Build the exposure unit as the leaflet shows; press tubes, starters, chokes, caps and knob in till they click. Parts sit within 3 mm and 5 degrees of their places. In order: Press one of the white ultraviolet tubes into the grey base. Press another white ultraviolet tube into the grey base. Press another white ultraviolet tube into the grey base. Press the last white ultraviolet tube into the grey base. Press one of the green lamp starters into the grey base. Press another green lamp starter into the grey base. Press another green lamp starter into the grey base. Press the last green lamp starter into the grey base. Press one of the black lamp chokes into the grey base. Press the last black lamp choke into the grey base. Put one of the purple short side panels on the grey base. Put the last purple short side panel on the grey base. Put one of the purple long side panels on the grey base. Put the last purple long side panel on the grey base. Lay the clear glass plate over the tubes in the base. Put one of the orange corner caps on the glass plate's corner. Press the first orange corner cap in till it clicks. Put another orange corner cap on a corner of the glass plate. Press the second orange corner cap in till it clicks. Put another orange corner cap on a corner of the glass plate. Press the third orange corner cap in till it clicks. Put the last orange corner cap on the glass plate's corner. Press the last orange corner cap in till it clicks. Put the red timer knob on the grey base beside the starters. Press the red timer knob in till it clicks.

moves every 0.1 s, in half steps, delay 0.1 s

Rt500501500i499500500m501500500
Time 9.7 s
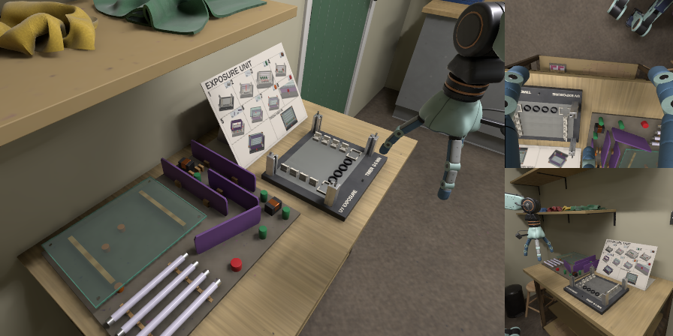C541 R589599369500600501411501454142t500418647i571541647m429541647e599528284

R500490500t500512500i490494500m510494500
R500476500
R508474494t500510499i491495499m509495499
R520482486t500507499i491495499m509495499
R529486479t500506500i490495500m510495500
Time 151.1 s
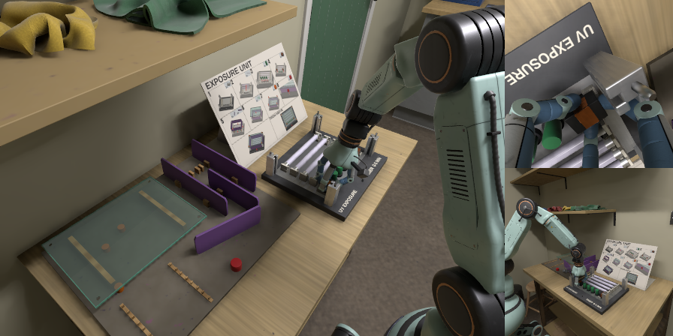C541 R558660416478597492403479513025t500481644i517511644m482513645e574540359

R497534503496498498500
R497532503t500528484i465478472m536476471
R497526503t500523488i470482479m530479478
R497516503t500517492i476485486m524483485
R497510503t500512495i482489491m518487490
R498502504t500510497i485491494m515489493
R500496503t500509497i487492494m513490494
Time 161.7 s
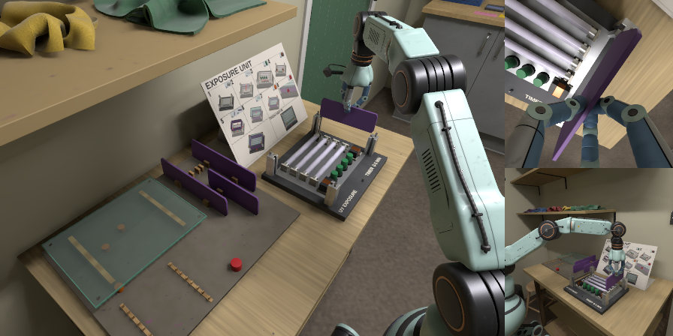C541 R582630476499600500559500580000t500489646i505505645m496505646e584568389

hold
hold
hold
R499502498501502502500
R499504496500502503500
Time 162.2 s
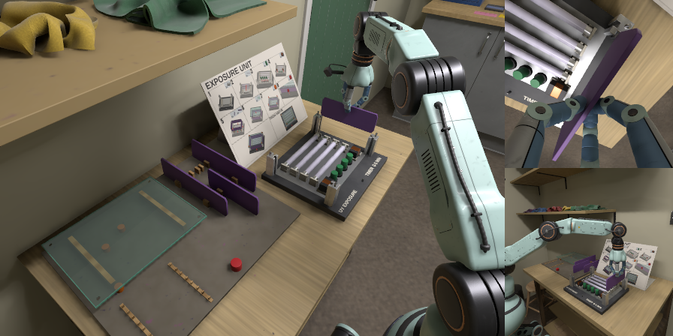C541 R583630476500600501561500579000t500489646i505505645m496505646e584569389

R500504497
R500504500
R500506500
R500508500
R500508500
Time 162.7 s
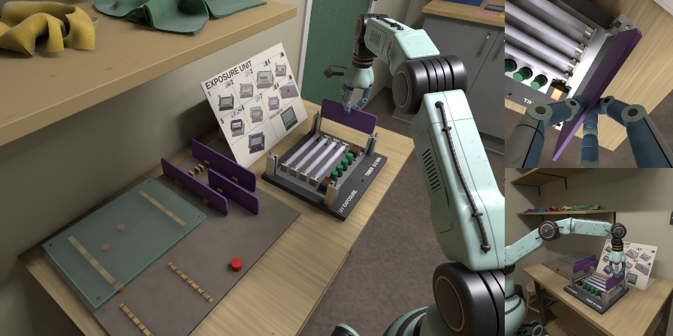C541 R582632476498600501562500579000t500489646i505505645m496505646e584568389

R500510500
R500512500
R500512500
R500512500
R500512500
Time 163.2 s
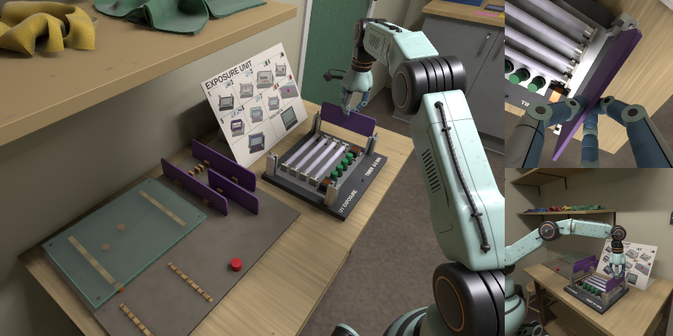C541 R582635476499600501562500579000t500489646i505505645m496505646e584568389

hold
hold
hold
R500510500
R500522500
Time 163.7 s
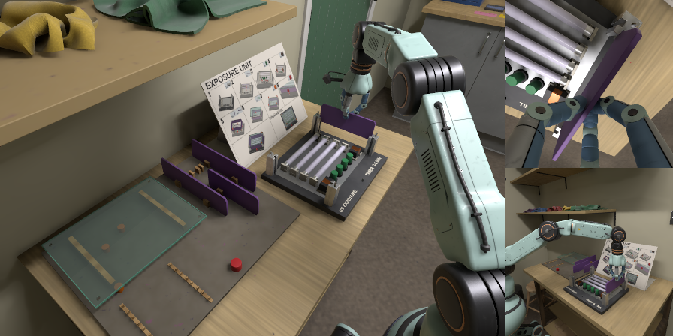C541 R582636476499600501562500579000t500489646i505505645m496505646e584568389

R500534500
R500542500
R500542500
R500538500
R499530498
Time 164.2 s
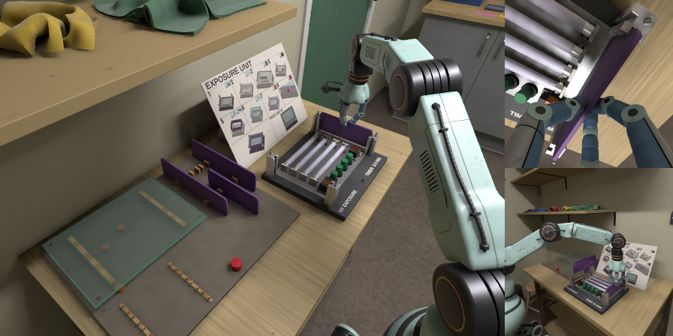C541 R582646476499600501562500579000t500489646i505505645m496505646e583570390

R499522498
R500512500
hold
hold
Rt500516491i482489487m518488486
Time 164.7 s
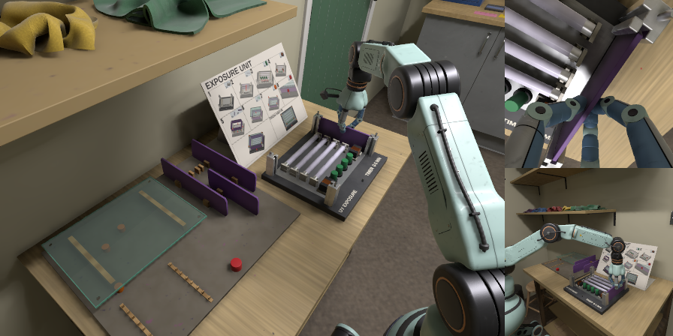C541 R582650476498600501562500579001t500489646i506505645m495505646e583571391

Rt500501500i499500500m501500500
Rt500498500i502501500m498501500
Rt500496500i503501500m497501500
Rt500490499i509504500m489505499
Rt500488500i510504501m487505500
Rt500494500i509504501
Rm495502501
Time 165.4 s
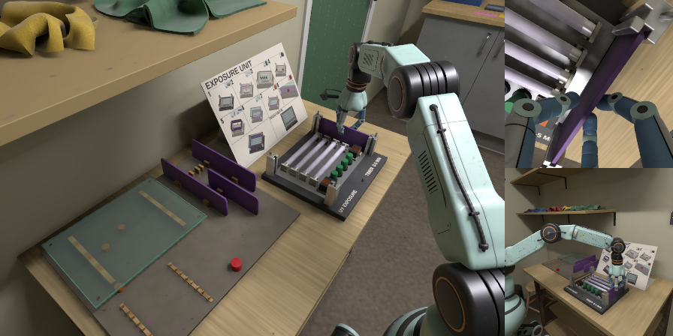C541 R582651476499600501562500579024t500477646i515510646m484510646e583571391

Rm499500500
hold
R500490500
R500472500i501499500
R493458498
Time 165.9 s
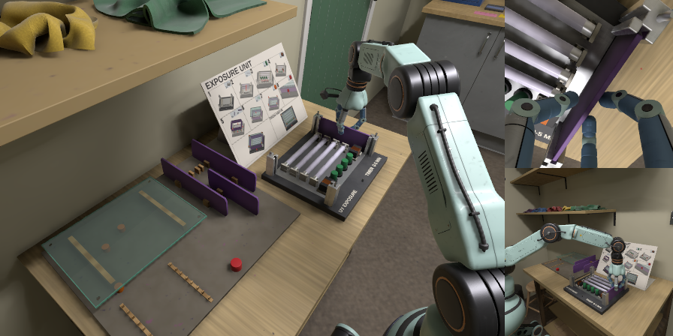C541 R582649476499600501562500579028t500478646i518512646m481511646e583571391

R481450495
R460448489
R439450480
R423458470
R416470461500502500500
